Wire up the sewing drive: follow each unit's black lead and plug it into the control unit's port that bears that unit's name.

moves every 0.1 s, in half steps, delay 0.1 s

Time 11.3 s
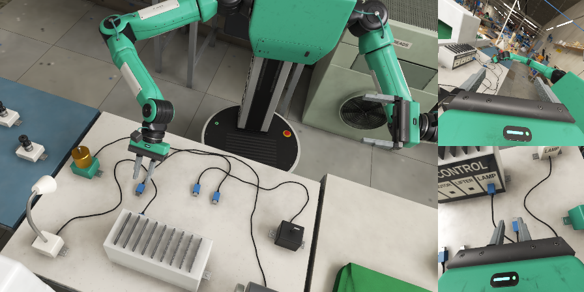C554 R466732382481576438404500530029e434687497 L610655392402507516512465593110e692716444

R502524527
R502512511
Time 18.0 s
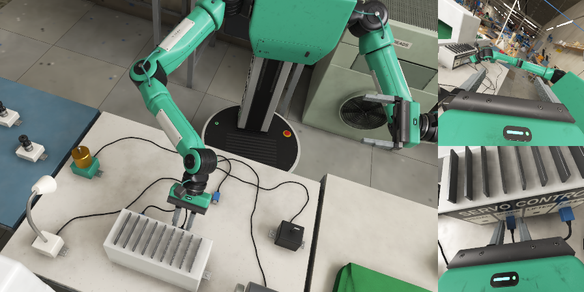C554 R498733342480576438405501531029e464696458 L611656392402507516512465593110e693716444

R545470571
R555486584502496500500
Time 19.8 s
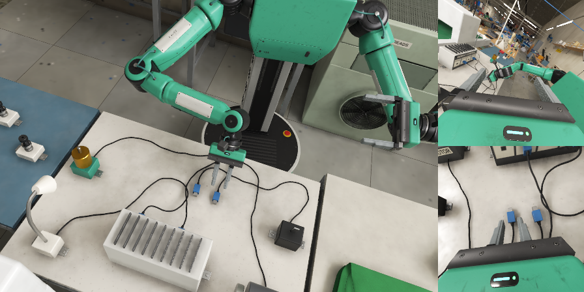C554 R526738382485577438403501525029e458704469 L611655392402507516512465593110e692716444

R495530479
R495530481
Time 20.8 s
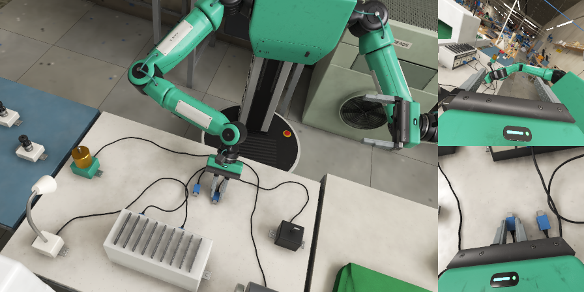C554 R525746377484577439403500525019e460707468 L611656392402507516512465593110e692716444

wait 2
R498486500
R494472499
R483452491500502500500e491474492
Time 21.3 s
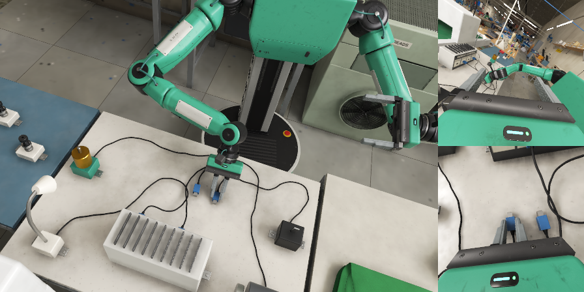C554 R525745376484577439403500525019e460707468 L611656392402507516512465593110e692716444

R469440482e487464492
R446440470500502500500
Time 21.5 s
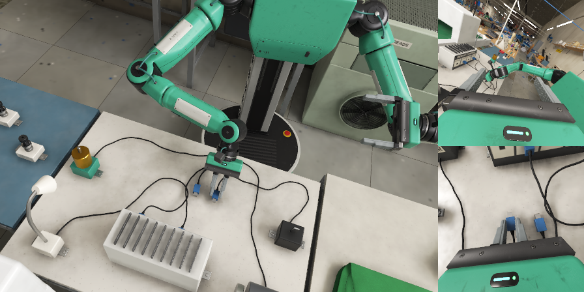C554 R523741376484577439403500525019e459704467 L611656392402507516512465593110e692716444

R426450461500504500500
R410466456
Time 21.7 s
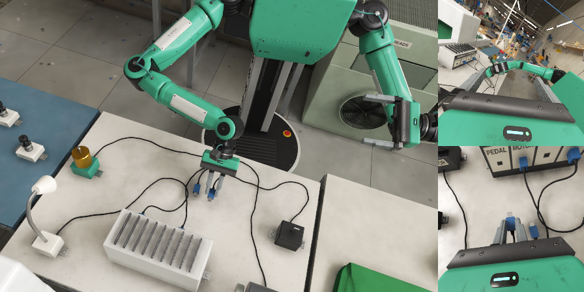C554 R518735373483577439403500526019e457700467 L611656392401507516512465593110e692716444

R402480455498504500500
R403496453
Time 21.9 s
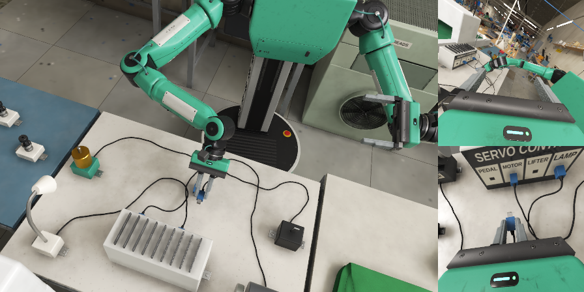C554 R509731368483578439404500527019e454697468 L611656392401507516512465593110e692716444

R409506452500504500500
R423516450
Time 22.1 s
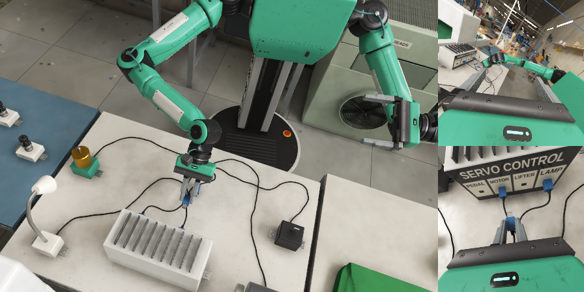C554 R499730363482577439404500528019e452696470 L610656392401507516512465593110e692716444

R439522451
R464518461498502502500
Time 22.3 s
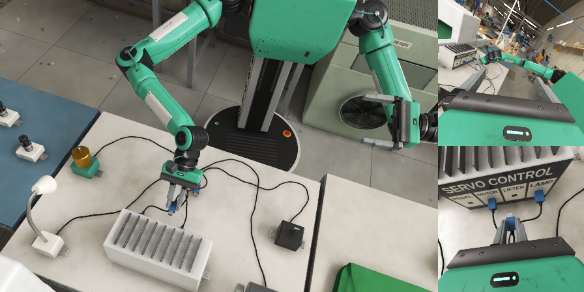C554 R490732357482578440404500529019e452695470 L610655392401507516512465593110e693716444

R484510473
R496502487500502500500
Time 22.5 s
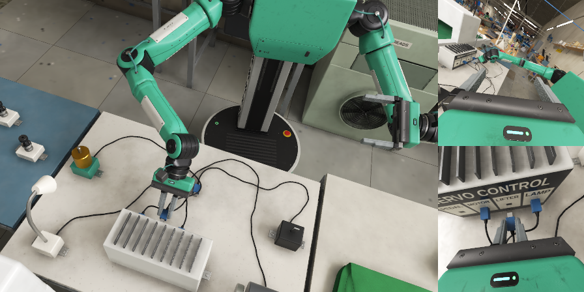C554 R485735353481578440405500530019e453695469 L610656392401507516512465593110e693716444

hold
hold
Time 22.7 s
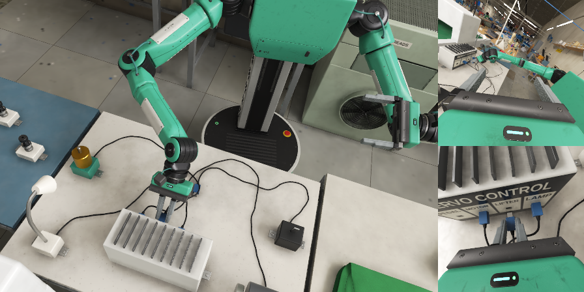C554 R485735351481578440405500531019e454696468 L610656392402507516512465593110e693716444

hold
hold
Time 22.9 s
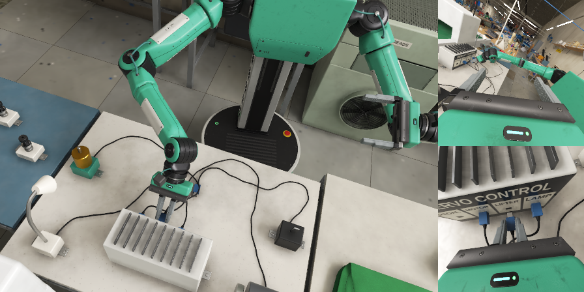C554 R485735351481578440405500531019e454696468 L610655392402507516512465593110e693716444

R500498498
R499498494498500500500
R498498489
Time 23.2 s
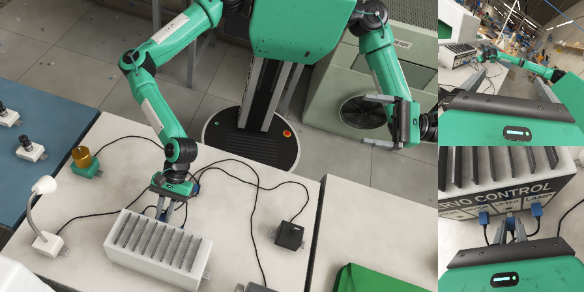C554 R485735350481578440405500531019e454696468 L610655392402507516512465593110e693716444

R496498489
R496498489
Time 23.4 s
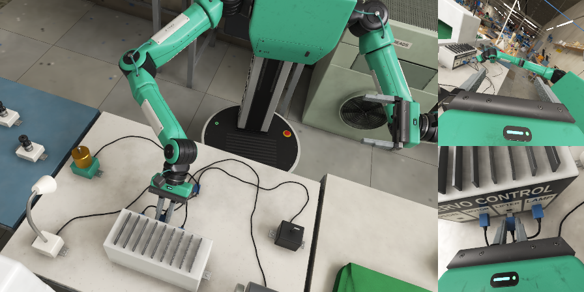C554 R484735349481577439405500531019e455696467 L610656392402507516512465593110e693716444

R496498489
R496498487
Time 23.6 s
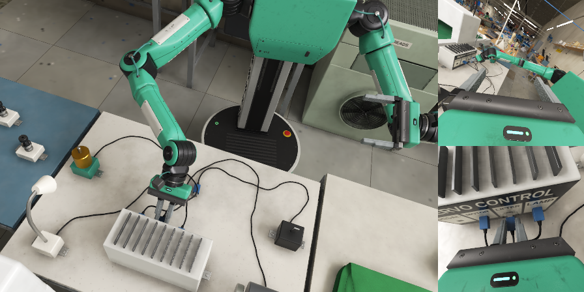C554 R484735348481577440405500531019e456696466 L610655392402507516512465593110e692716444

R494498485
R493498481
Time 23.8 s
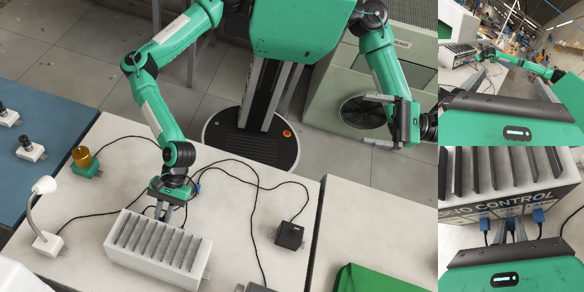C554 R484735347481578440405500531019e457696465 L611655392402507516512465593110e692716444

R494498479
R492498476
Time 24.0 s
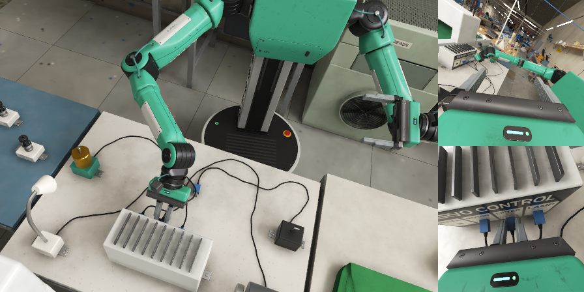C554 R483735346481578441405500531019e457695465 L611655392402507516512465593110e692716444

R490498474
hold
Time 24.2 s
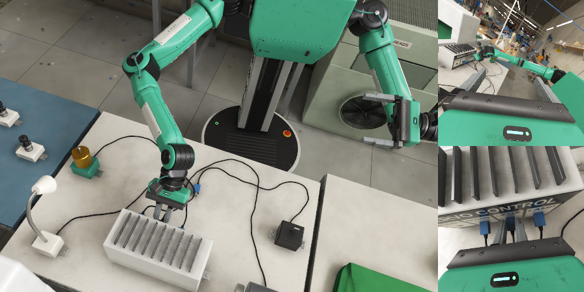C554 R483735345481578441405500531019e458695464 L611655392402507516512465593110e692716444

hold
R494498487
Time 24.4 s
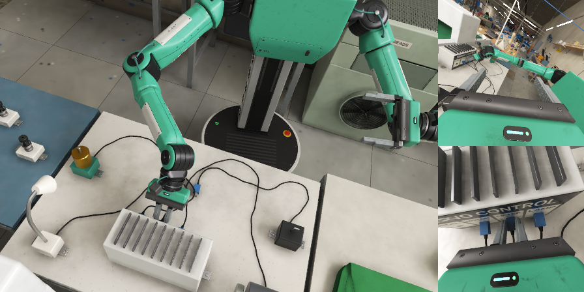C554 R483735345481579441405500531019e458695463 L611655392402507516512465593110e692716444

R497498495
R500498502
